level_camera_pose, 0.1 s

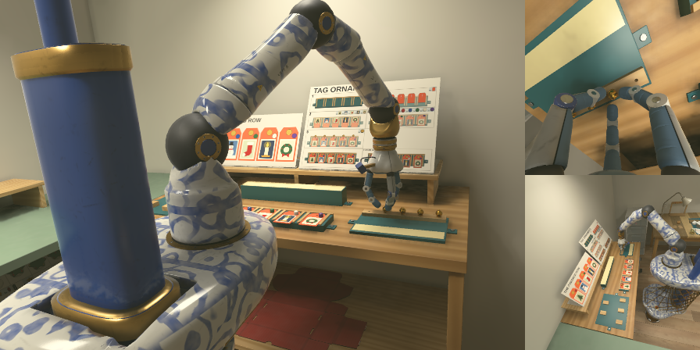R 302 353 991, 0 100 -1, -5 1 100, 23, tips 0 -20 147, 17 9 147, -17 10 146. Base. Camera 1248, -2 24 97, 100 9 0
R576588498500600499495501600023t500500500i500500500m500500500 B500500500

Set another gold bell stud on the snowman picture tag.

R576591498499600499495501600023m501500501
